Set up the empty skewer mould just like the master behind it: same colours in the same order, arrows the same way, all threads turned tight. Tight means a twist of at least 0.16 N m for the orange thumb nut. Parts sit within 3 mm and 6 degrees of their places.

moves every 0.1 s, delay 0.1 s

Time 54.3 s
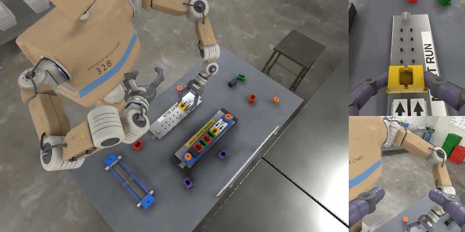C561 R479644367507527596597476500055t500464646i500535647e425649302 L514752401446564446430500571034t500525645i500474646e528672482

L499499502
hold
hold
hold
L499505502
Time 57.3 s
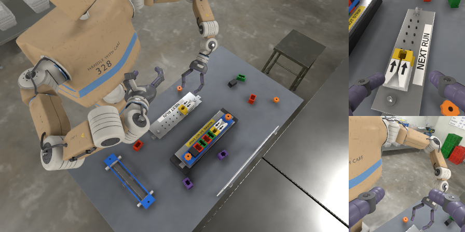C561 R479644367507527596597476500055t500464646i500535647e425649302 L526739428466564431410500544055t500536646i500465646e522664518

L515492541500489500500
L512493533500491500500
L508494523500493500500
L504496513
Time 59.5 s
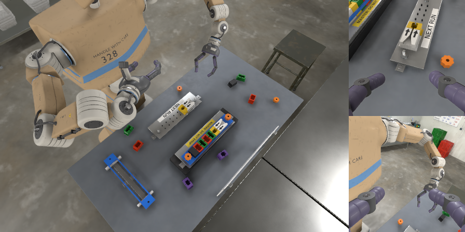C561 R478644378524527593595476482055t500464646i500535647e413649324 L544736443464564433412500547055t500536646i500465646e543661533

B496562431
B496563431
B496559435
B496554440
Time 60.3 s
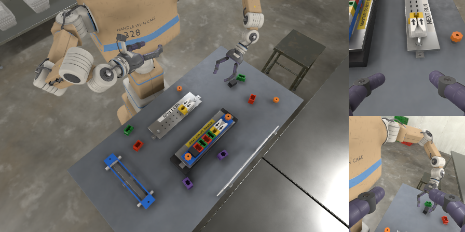C561 R483644398555527579584477450055t500464646i500535647e402649369 L567737437443564449433500575055t500536646i500465646e594661522

B499510489
hold
hold
hold
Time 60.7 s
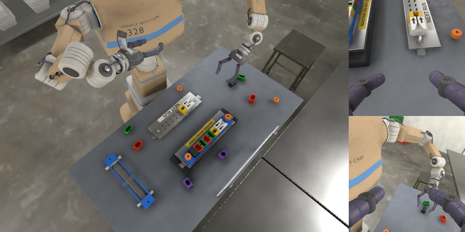C561 R482644398556527579583476449055t500464646i500535647e402649371 L566736436443565450434500575055t500536646i500465646e597661521

hold
hold
L499499501
hold
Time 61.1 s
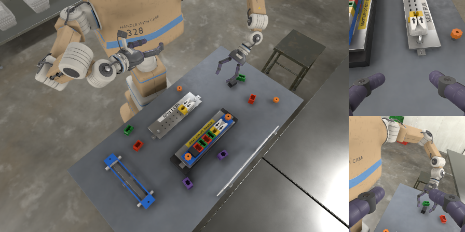C561 R483644399555527579583476450055t500464646i500535647e402649371 L567737437442564450434500575055t500536646i500465646e597661522

hold
hold
hold
L512501510500495500500
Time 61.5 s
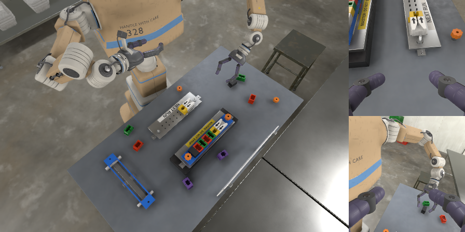C561 R482644398555527579583476450055t500464646i500535647e402649371 L567737436443564449434500575055t500536646i500465646e597661521

L526504521500491500500
L536506529500487500500
L540507532499485500500
L543510533500484500500
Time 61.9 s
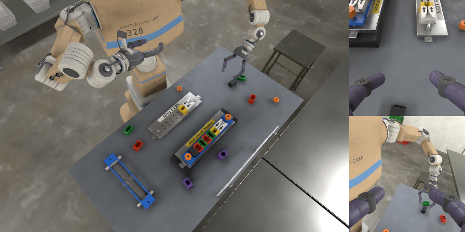C561 R482644398555527579583476450055t500464646i500535647e402649371 L582739447452564440422500563055t500536646i500465646e594661533

L541513531500485500500
L536518528500485500500
L531523524500486500500
L522525517500488499500
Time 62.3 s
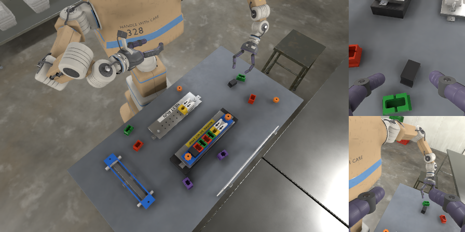C561 R483644398555527579583477450055t500464646i500535647e402649371 L600749459467564431410499543055t500536646i500465646e592662539

L512522511500491499500
L504512505
L500503502
hold
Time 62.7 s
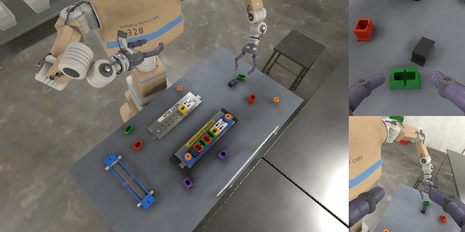C561 R483644398555527579583477450055t500464646i500535647e402649371 L602754461471564429407500537055t500536646i500465646e592664538

hold
L498507497
L498516493499499500500
L497519492t500493500i500510499
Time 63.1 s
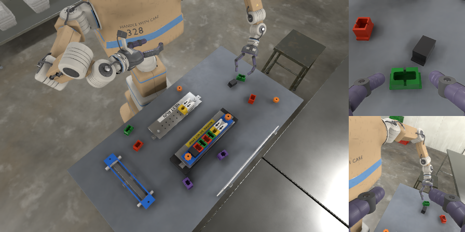C561 R482644398555527579583476450055t500464646i500535647e402649371 L602758459471564428407500537055t500536646i500465646e593666535

L497515494t500496500i500504500
L498508496t500495500i500505500
L498503498t500496500i500504500
L499500500t500496500
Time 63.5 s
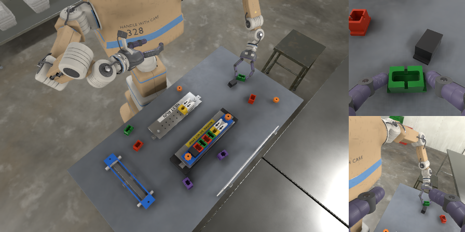C561 R483644398555527579583476450055t500464646i500535647e402649371 L601762457472563428407500537041t500529646i500471646e594670532

L499499500t500496500i500504500
Lt500501500i500504500
Lt500489497i500516496
L498496500t500476491i500533486
L494483497500501500500t500466485i500544476
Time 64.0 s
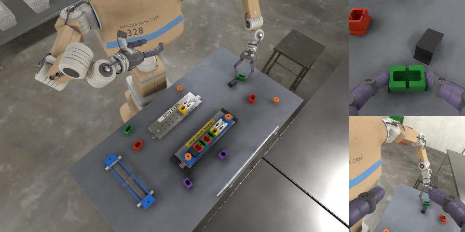C561 R483644398555527579583477450055t500464646i500535647e402649371 L601763457472563428407500537037t500528646i500475646e594670532

L487470492500502500500
L475465484500504500500t500467486i500544476
L465468477500506500500t500468486i500545476
L458479472500507500500
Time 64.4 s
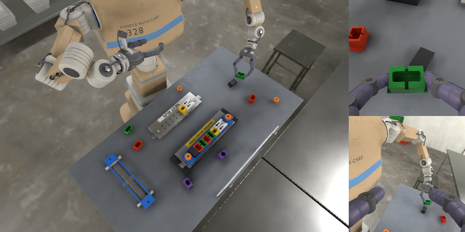C561 R482644399555527579583476450055t500464646i500535647e402649371 L594752452469564429408500540034t500526645i500475646e593664537

L455489470500506500500e506500484
L454495469500506500500e507502477
L454496469500506500500e507505472
L453498469500506500500e506509469
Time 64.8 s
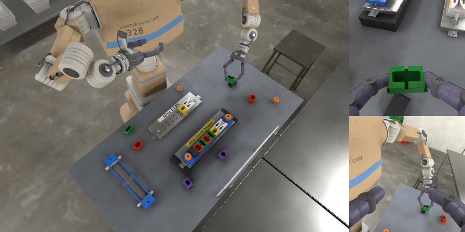C561 R483644398555527579583477450055t500464646i500535647e402649371 L576748440463564432412500548034t500526645i500475646e595665529

L452498468500506500500e505510465
L453499469500505500500e504509462
L453498469500506500500
L453498469500506500500
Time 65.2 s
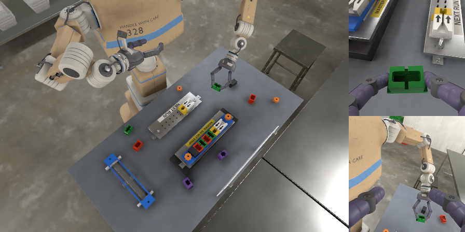C561 R482644398555527579583476450055t500464646i500535647e402649371 L556748427458564436416500555034t500526645i500475646e597669513

L452498469500506500500
L454498470500505500500
L453498469500505500500e488509450
L453498469500506500500e485507450
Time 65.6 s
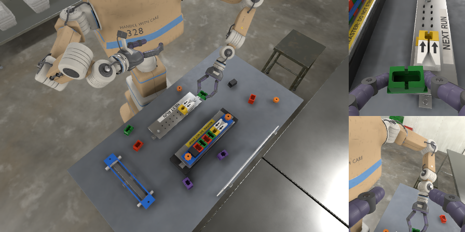C561 R482644398555527579583476450055t500464646i500535647e402649371 L533748412452564440422500563034t500526645i500475646e593673494

L455499470499506500500e482508454
L457501471499505500500e479509456
L460503474500505500500
L470506480500504500500
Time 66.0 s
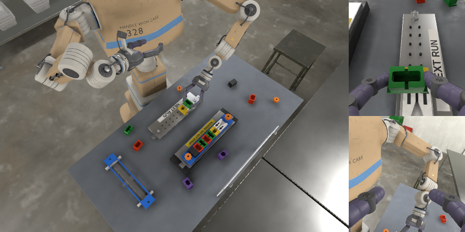C561 R482644398555527579583476450055t500464646i500535647e402649371 L517749400447564444427500568034t500526645i500475646e585677476

L478508487
L489505494500501500500
hold
hold
